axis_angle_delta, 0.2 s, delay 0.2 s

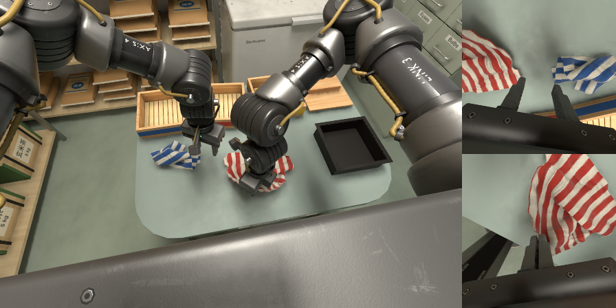R 322 -119 99, 0 0 -100, 71 -70 0, 3. L 466 0 107, 0 0 -100, 52 85 0, 47. Camera 115 -13 683, 48 -9 -87, -18 -98 0

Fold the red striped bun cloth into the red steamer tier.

right position: -0.9 0.7 -0.2; rotation: -0.02 0.04 -1.00 0.6; gripper: 0.0
left position: 0.3 0.0 0.0; rotation: 0.00 -0.02 -1.00 10.7
